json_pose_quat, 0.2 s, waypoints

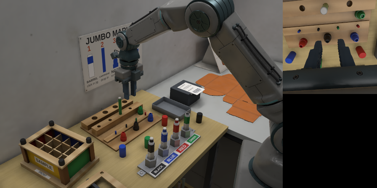R 612 -130 145, -1 0 -100, -30 -95 0, 28. Camera 204 667 652, 36 -79 -49, -91 -41 0
{"arm": {"position": [0.612, -0.130, 0.145], "rotation": [0.000, -0.988, 0.152, 0.006], "gripper": 0.028}}

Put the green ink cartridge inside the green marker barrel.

{"arm": {"position": [0.658, -0.139, 0.133], "rotation": [0.000, -0.988, 0.152, 0.002]}}
